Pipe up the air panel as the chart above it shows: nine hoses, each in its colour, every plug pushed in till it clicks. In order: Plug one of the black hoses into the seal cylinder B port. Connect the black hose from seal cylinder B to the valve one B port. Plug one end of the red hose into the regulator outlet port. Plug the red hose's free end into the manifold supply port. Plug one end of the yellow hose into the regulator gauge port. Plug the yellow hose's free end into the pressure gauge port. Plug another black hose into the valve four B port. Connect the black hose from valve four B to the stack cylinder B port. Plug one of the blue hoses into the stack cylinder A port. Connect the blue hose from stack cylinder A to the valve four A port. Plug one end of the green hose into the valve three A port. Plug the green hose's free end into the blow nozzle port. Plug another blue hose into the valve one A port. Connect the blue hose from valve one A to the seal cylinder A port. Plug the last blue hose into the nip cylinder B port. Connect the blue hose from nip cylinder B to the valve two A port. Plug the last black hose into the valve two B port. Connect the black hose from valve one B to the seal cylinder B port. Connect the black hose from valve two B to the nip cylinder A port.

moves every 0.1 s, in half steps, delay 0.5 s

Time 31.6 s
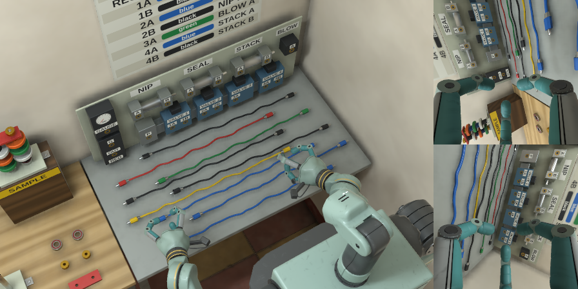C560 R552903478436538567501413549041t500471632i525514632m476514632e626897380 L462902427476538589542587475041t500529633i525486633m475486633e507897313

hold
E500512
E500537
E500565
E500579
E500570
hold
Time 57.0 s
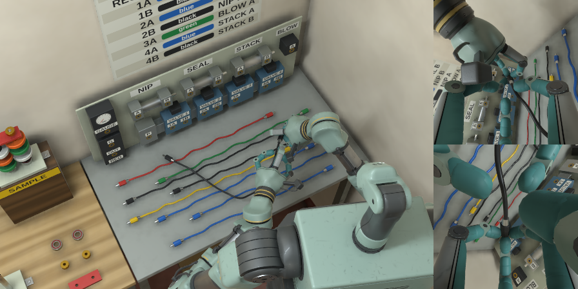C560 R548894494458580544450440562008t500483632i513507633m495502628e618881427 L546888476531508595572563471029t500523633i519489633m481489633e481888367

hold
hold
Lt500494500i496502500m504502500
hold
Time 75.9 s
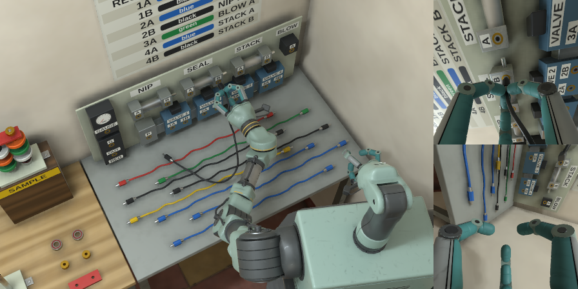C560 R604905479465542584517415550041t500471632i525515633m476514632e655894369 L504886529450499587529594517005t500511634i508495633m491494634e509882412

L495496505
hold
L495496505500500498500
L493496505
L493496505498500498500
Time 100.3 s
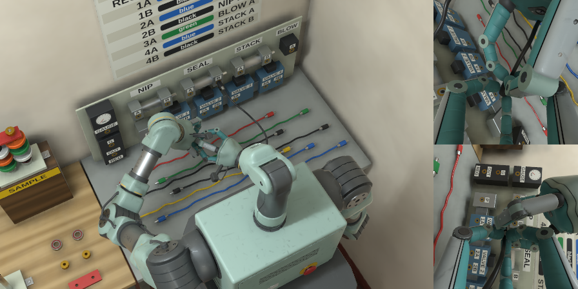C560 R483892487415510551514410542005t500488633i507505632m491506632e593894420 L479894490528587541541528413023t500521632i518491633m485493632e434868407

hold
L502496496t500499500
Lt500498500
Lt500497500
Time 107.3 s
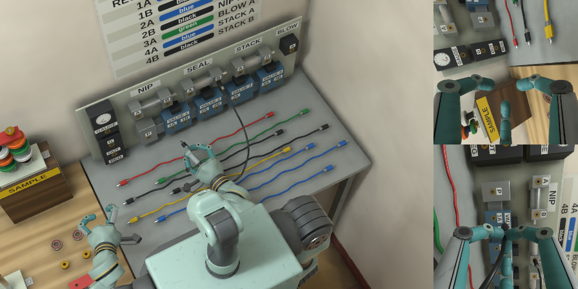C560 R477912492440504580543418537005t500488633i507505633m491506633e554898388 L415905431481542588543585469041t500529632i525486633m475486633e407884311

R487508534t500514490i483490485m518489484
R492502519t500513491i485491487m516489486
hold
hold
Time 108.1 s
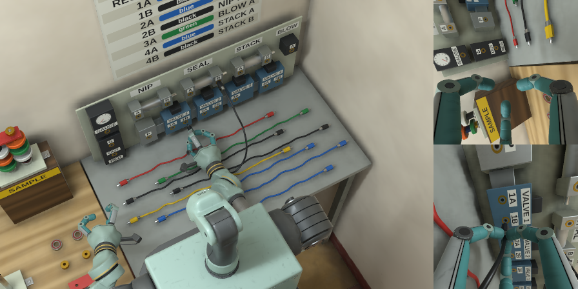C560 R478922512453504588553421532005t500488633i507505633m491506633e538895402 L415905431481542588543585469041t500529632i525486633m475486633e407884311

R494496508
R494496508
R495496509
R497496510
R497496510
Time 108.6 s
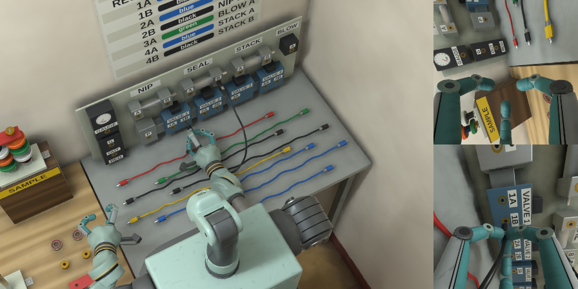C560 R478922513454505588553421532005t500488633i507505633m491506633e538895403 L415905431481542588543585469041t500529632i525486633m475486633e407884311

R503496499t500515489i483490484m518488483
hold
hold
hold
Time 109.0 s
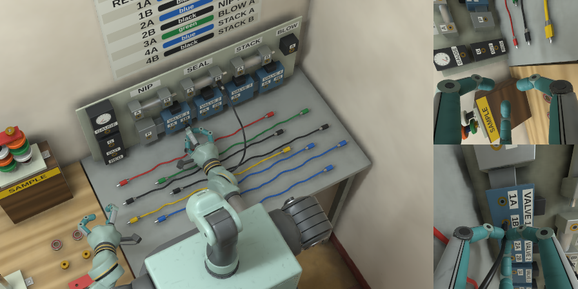C560 R476922514456507589553421533005t500488633i508505633m491506633e534894403 L415905431481542588543585469041t500529632i525486633m475486633e407884311

hold
hold
R505496496t500513491i485491487m517490486
R506498494
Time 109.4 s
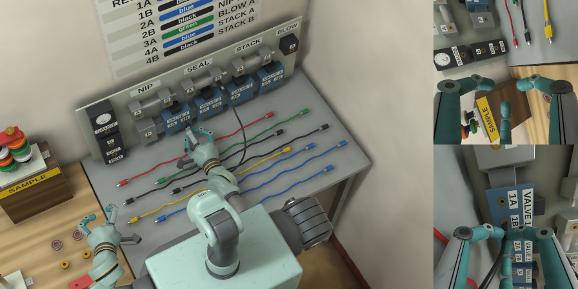C560 R476922514456507589553421533005t500488633i507505633m491506633e534894403 L415905431481542588543585469041t500529632i525486633m475486633e407884311

R507498490
R507498490
hold
R505496496
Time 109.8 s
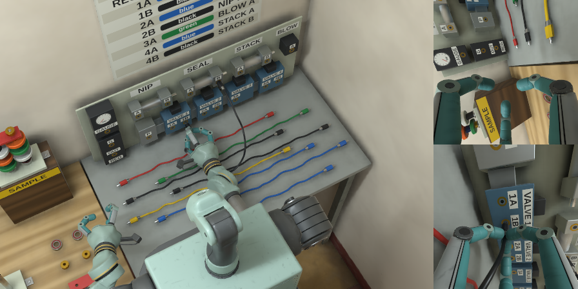C560 R476922514456507589553421533005t500488633i508505633m491506633e534894403 L415905431481542588543585469041t500529632i525486633m475486633e407884311

hold
hold
hold
hold
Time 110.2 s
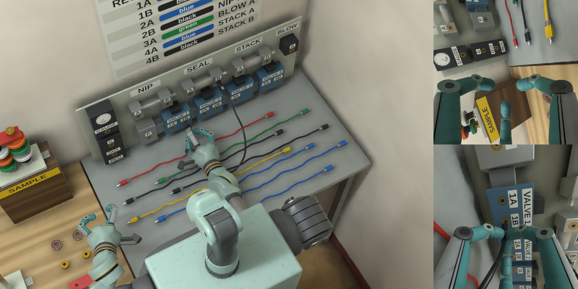C560 R477922513456507589553421533005t500488633i508505633m491506633e535895402 L415905431481542588543585469041t500529632i525486633m475486633e407884311

hold
R503496499
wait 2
R501498503
R500498504501500498500
R498498508
R496498507499500497500
R497498505
hold
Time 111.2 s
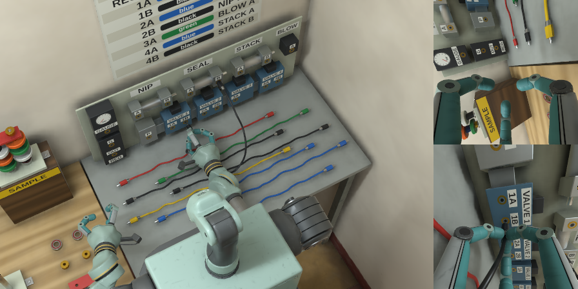C560 R477922513456507589553421532005t500488633i508505633m491506633e535895401 L415905431481542588543585469041t500529632i525486633m475486633e407884311

Rt500514489i483490485m518489484
Rt500513490i484491486m517489485
Rt500515489i482490484m518488483
Rt500516488i481489482m520487481
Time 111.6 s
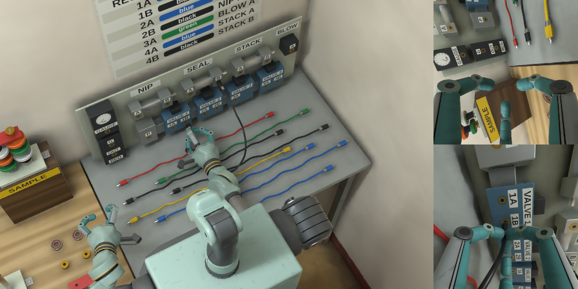C560 R477922514456508589552421532005t500488633i508505633m491506633e535894403 L415905431481542588543585469041t500529632i525486633m475486633e407884311

R501498503t500518486i479488479m522486478
hold
R500496504
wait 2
R501498503
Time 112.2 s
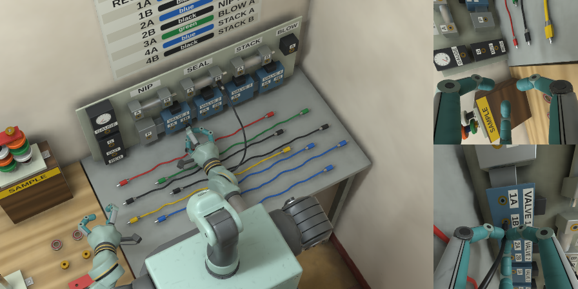C560 R477922514456508589552421533005t500488633i508505633m491506633e534894403 L415905431481542589543585469041t500529632i525486633m475486633e407884311

R502498501
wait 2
R501496498
hold
R500496496
R501494498t500514489i483490484m518488483
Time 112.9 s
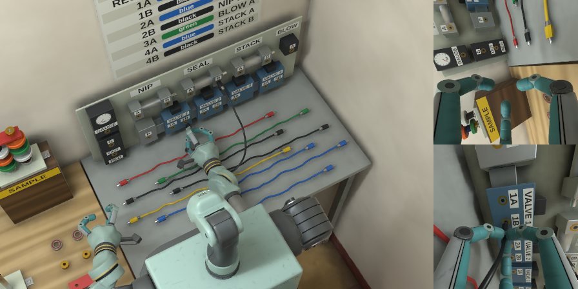C560 R477922514456508589552421533005t500488633i508505633m491506633e534894403 L415905431481542589543585469041t500529632i525486633m475486633e407884311

R502494501t500513490i484490486m517489485
R501496503
R500496504
R499498506
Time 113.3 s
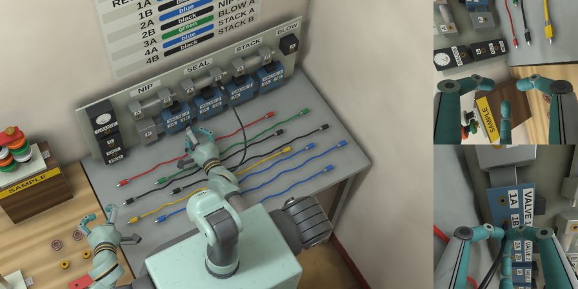C560 R477922514456508589552421533005t500489633i508505633m491506633e534894403 L415905431481542588543585469041t500529632i525486633m475486633e407884311

R498498508
R500498509t500515489i482489484m519488483
Rt500516488i481488482m520487481
R500498509t500518486i479488479m522486478
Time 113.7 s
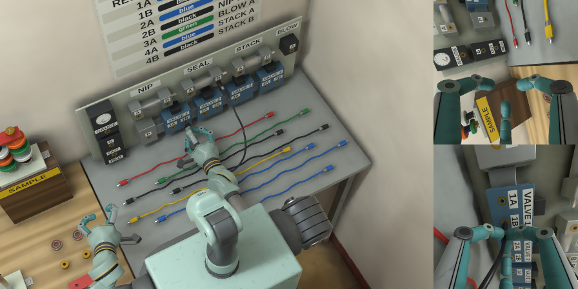C560 R476922514456508589552421533005t500488633i508505633m491506633e534894403 L415905431481542588543585469041t500529632i525486633m475486633e407884311

R497496510
R497496510
R497496510501498503500
hold
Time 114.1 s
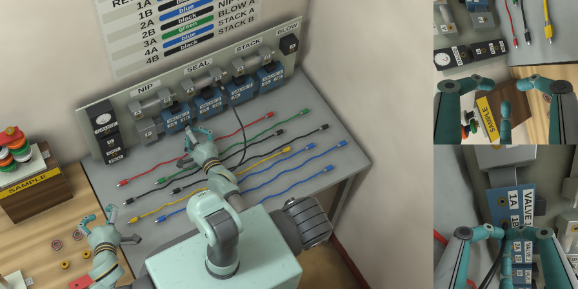C560 R476922515456508589552421533005t500488633i508505633m491506633e534894404 L415905431481542589543585469041t500529632i525486633m475486633e407884311

hold
R498496508500498500500
hold
R499494506
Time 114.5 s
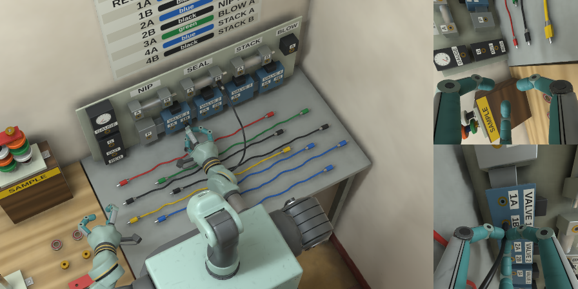C560 R476922515456508589552421533005t500489633i508505633m491506633e534894404 L415905431481542589543585469041t500529632i525486633m475486633e407884311

R500496504
R501496503
R500498500
hold
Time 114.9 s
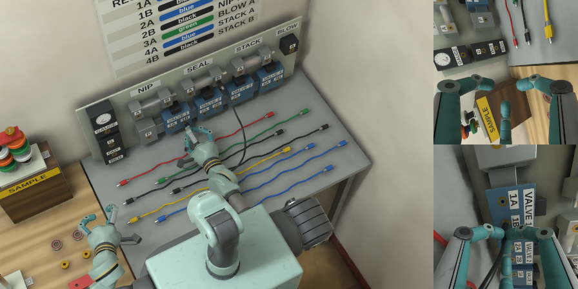C560 R476922515454508589552421533005t500489633i508505633m491506633e535894405 L415905431481542589543585469041t500529632i525486633m475486633e407884311

R498496499
R501494498
hold
hold
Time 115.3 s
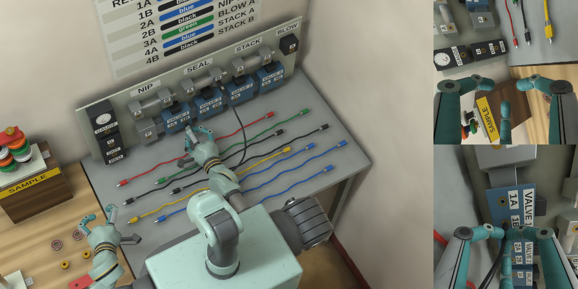C560 R476922515454508588551421534005t500489633i508505633m491506633e535894405 L415905431481542589543585469041t500529632i525486633m475486633e407884311

R503496499
R504496500
R504496502
R501496503
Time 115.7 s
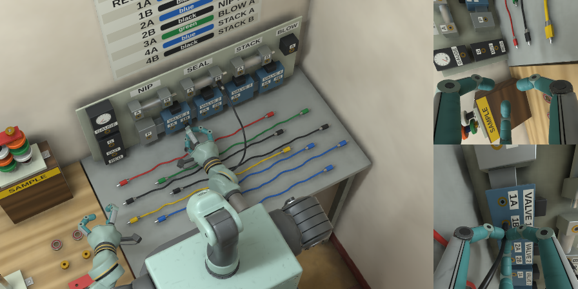C560 R476922515454508589551421534005t500489633i508505633m491506633e535894405 L415905431481542588543585469041t500529632i525486633m475486633e407884311

R500496504
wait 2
R502496505
R503498504
R505498503
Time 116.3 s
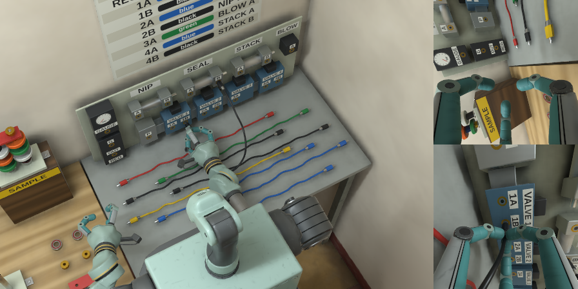C560 R476922515454508588551421534005t500489633i508505633m491506634e536894404 L415905431481542589543585469041t500529632i525486633m475486633e407884311

R504498502
R503500499
R503500499
R504500502
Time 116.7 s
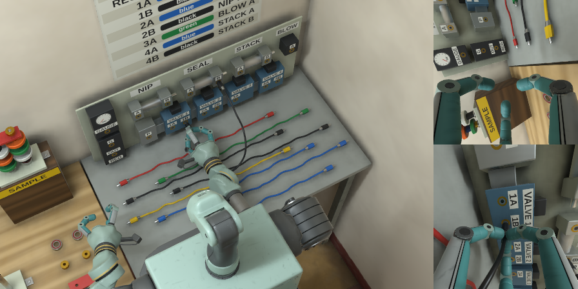C560 R476922515454508588551421534005t500489633i508505633m491506633e536894404 L415905431481542589543585469041t500529632i525486633m475486633e407884311

R503500504
R500500504
R500500504
R500498504500500500500
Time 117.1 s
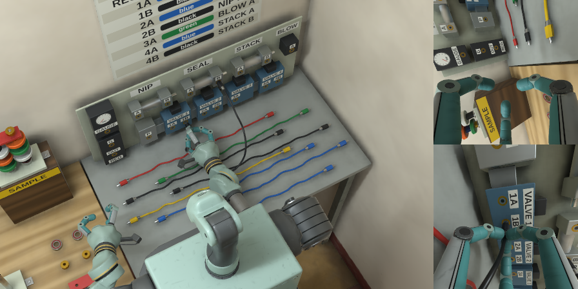C560 R477922515454508588551421534005t500488633i508505633m491506634e536894405 L415905431481542588543585469041t500529632i525486633m475486633e407884311

R501498503
R500500500
R498500499
R499500497
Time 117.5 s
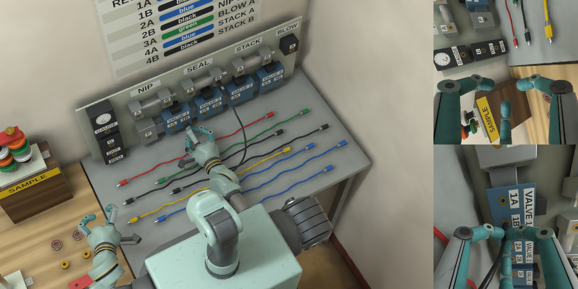C560 R477922515454508588552421534005t500489633i508505633m491506634e536894405 L415905431481542589543585469041t500529632i525486633m475486633e407884311

R498498495
R497498496
R497498496
R498496495
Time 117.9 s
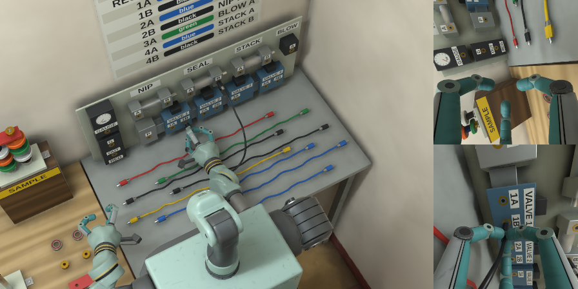C560 R477922515454507588552421534005t500489633i508505633m491506634e536894405 L415905431481542589543585469041t500529632i525486633m475486633e407884311

R497496496
R497496501
hold
R497496505
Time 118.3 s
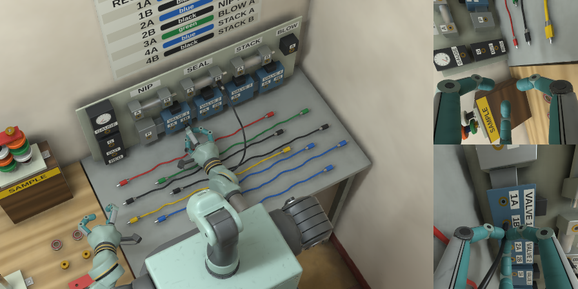C560 R476922515454507588552421533005t500489634i508505633m491506634e536894404 L415905431481542588543585469041t500529632i525486633m475486633e407884311

R498496504
R498494504
hold
R501494503
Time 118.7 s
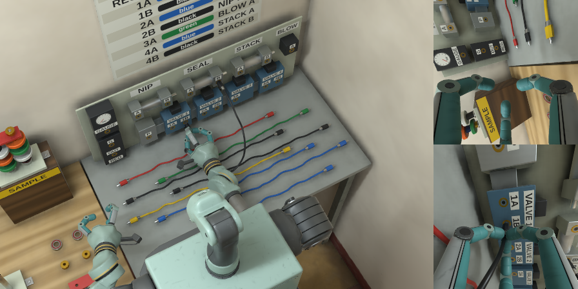C560 R476922514454508589552421534005t500489634i508505633m491506634e535894404 L415905431481542589543585469041t500529632i525486633m475486633e407884311

R502492501
R500492500
R503490499
R504492500
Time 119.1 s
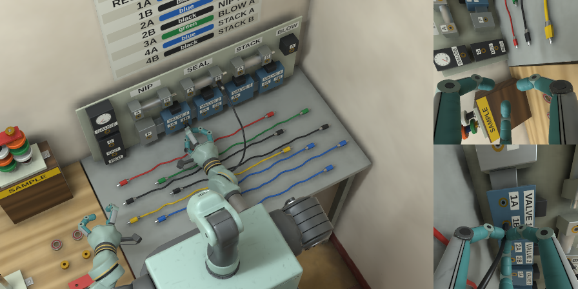C560 R476922514454508589551421534005t500489634i508505633m491506634e535894404 L415905431481542589543585469041t500529632i525486633m475486633e407884311

R504494502
R505494503
R505494503
hold
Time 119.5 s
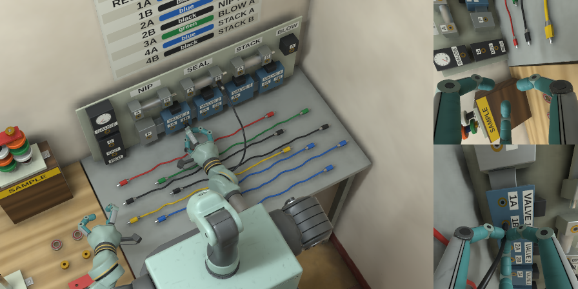C560 R476922514454508588551421534004t500489634i507505632m491505634e535894404 L415905431481542588543585469041t500529632i525486633m475486633e407884311

R500496504
R500496504
R500494504
hold
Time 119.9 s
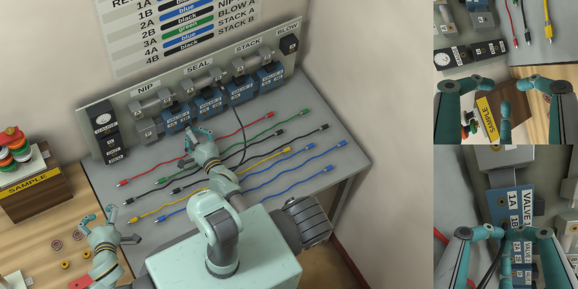C560 R476921514454508588551421534004t500488634i507504632m491505634e536894404 L415905431481542588543585469041t500529632i525486633m475486633e407884311

hold
R505494503
R505496503
hold
R504496500
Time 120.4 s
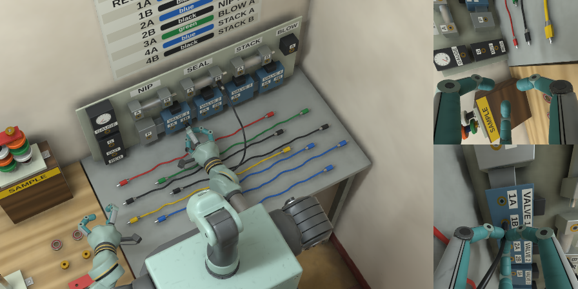C560 R477921514454508588551421534004t500488634i507504631m491505634e536894404 L415905431481542589543585469041t500529632i525486633m475486633e407884311

R504498502
R504498505
R503496506
R502496505
R500496504
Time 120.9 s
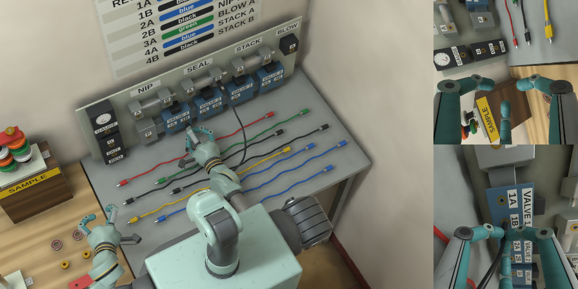C560 R477921515454508588551421534004t500488634i507504631m491505634e537894404 L415905431481542588543585469041t500529632i525486633m475486633e407884311

hold
hold
R504498502
R502500501
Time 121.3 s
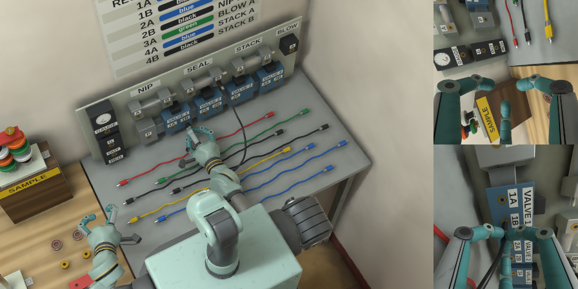C560 R477922515454508588551421534004t500488634i507504631m491505634e537894404 L415905431481542589543585469041t500529632i525486633m475486633e407884311

hold
R503500499
R500498500
hold
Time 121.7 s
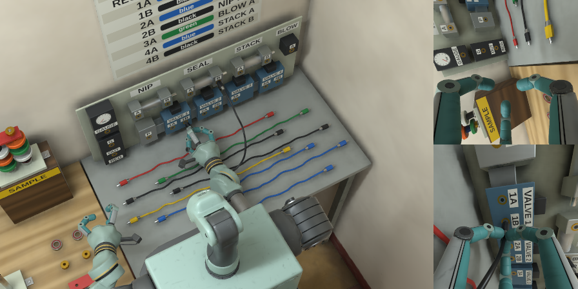C560 R477922515454508588551421534004t500488634i507504631m491505634e537894404 L415905431481542589543585469041t500529632i525486633m475486633e407884311

R498498504
hold
hold
R500496504
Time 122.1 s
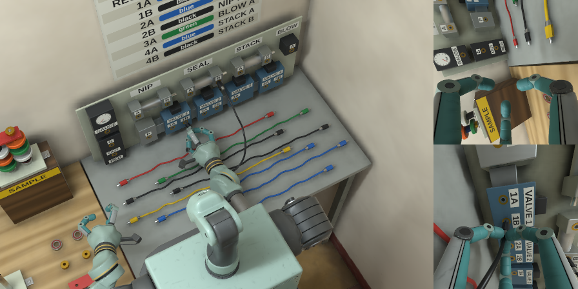C560 R477922515454508588551421534004t500488634i507504631m491505634e537894404 L415905431481542588543585469041t500529632i525486633m475486633e407884311

hold
R498496499
R498498499
hold
R499496497
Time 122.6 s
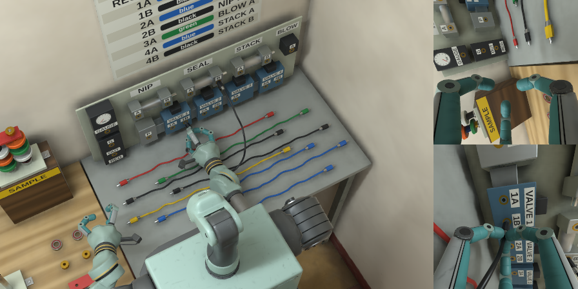C560 R477922515454508588551421534004t500488634i507504631m491505634e536894405 L415905431481542589543585469041t500529632i525486633m475486633e407884311

R496496498
R496498500
R496498503
hold
R498496504
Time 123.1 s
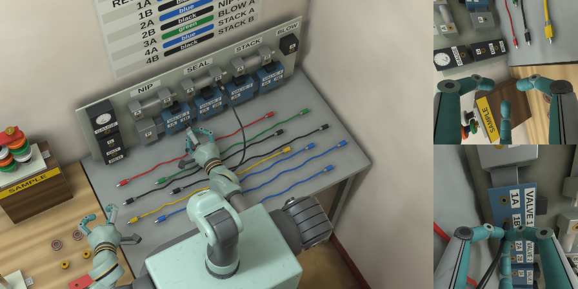C560 R477923515454508588551421534004t500488634i507504631m491505634e536894404 L415905431481542588543585469041t500529632i525486633m475486633e407884311

R496496503
R496496498
R496494498
R496494498
R497494496
